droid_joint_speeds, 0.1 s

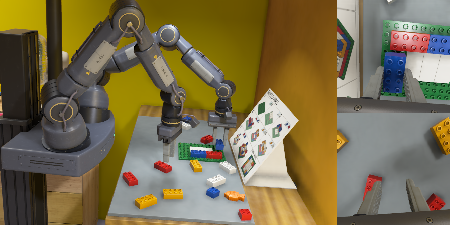R joints -24 41 -6 112 -26 36 57, 408 -85 100, 0 0 -100, -29 -96 0, 39. L joints -3 60 1 68 -25 56 -68, 599 167 69, 0 0 -100, -100 -7 0, 31. Torso joints 548. Base. Camera 475 -1299 666, -6 95 -32, 99 9 7

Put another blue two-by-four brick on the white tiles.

[0.00, 0.00, 0.00, 0.00, 0.00, 0.00, 0.00, 0.65, 0.00, 0.03, -0.02, 0.10, -0.05, -0.15, 0.01, 0.84, 0.000, 0.000, 0.000, 0.00]
